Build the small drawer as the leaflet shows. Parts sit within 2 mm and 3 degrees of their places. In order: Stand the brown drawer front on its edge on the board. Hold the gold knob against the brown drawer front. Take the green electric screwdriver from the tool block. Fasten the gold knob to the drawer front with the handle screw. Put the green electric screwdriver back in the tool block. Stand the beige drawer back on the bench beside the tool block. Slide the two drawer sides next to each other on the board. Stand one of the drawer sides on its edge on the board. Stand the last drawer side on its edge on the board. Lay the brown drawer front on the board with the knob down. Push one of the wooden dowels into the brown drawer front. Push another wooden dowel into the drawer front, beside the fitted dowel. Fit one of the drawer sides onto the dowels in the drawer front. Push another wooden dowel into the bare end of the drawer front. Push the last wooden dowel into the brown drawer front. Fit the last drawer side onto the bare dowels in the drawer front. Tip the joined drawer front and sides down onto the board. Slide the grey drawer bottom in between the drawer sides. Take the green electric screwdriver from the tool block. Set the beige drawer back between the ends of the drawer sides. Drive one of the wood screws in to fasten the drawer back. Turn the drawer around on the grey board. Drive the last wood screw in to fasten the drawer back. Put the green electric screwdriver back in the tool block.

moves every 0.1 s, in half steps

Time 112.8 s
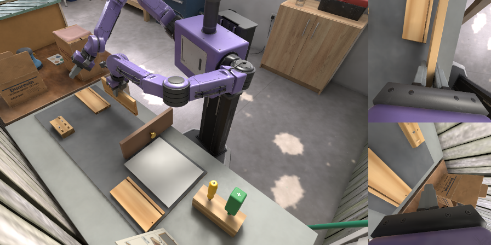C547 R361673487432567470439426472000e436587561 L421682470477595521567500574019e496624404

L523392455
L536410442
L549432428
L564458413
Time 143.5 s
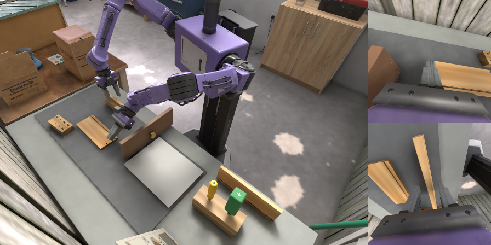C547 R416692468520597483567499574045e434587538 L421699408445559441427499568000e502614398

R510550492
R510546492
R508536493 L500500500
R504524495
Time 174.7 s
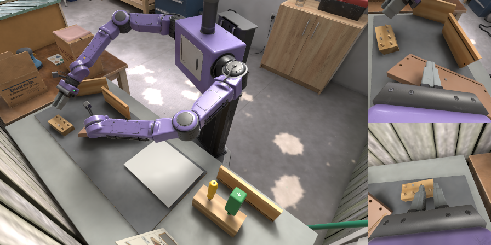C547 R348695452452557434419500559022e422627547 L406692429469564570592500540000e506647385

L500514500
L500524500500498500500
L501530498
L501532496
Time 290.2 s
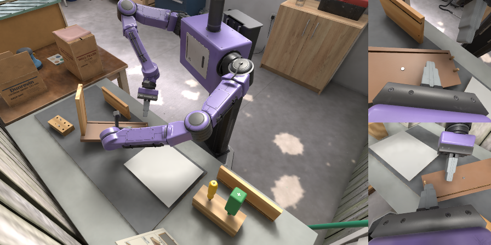C547 R458692439491567426403477491003e431612543 L441704428509563577599501488000e517648386

R478480513542488513508 L499514497
R476482512540488513503e592354430
R478490513538488512500e610368421
R479496511536490511512e622388417
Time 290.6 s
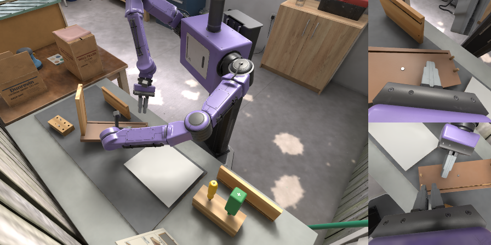C547 R455689442490582444407472477020e445586531 L441704428509563577599501488000e517648386

R477500511536492513500e606424428
R476502508534492513500e554468458
R479504511534492511507
R479506516537490509500
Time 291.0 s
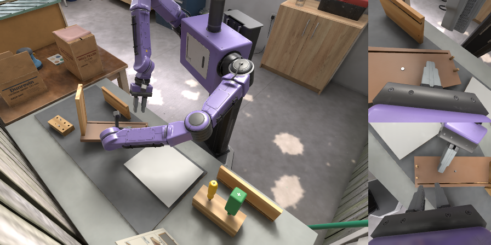C547 R451689444485591462410471466027e457577522 L441704428509563577599501488000e517648386

R479506518541488511508
R479506516541486511500
R477504515540486513507
R475504514540488513500
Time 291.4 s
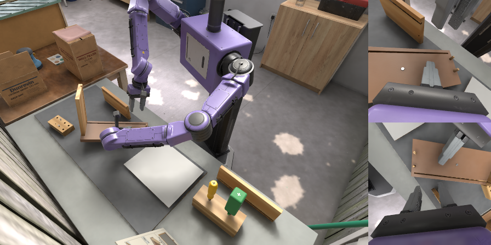C547 R447690447480597484416475452042e455581519 L440704428509563577599501488000e517648386

R475502514542488513503
R475502514542488513500
R475500514540488513500
R474500514539488515500e534512449
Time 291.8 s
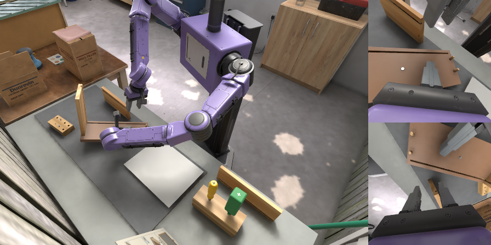C547 R443690450473596505421481441045e459583511 L440704428509563577599501488000e517648386

R474498514539488515500e533516451
R474498514539488515500e521526455
R474498514540488513500e506534462
R474500514538488512500e502536465
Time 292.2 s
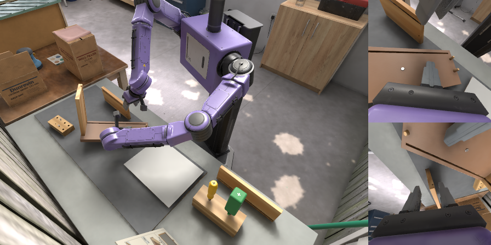C547 R438689453462588528428492431045e463587503 L440704428509563577599501488000e517648386

R475498510536490511500e506534468
R480498508526492510500e505526474
R488498504519494507500e504518484
hold
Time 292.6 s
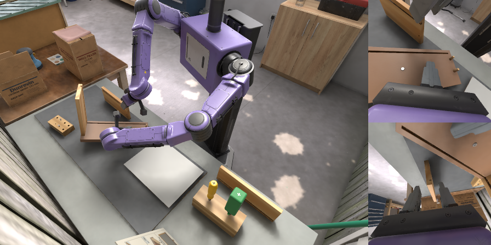C547 R435688455456580540432499426045e464592498 L440704428509563577599501488000e517648386

hold
R496502499
hold
hold
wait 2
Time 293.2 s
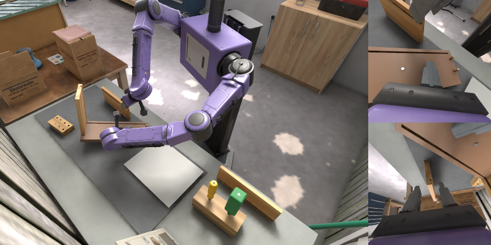C547 R435689455456580540432500426045e464593498 L440704428509563577599501488000e517648386

R493508502
R489516507e483510504
R482530513e469522508
R477540517e460532511
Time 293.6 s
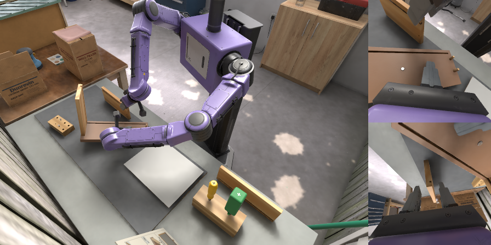C547 R433692456456580540432500426045e461594499 L440704428509563577599501488000e517648386

R473546520e457536512
R473546522e464534510
R475544521502500501500
R476540519 L501512498
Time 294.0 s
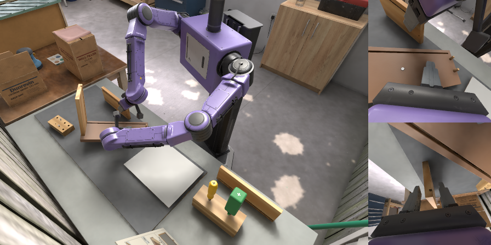C547 R429699460456580541432500426045e455600501 L440704428509563577599501488000e517648386

R482532513
R486522510
hold
hold
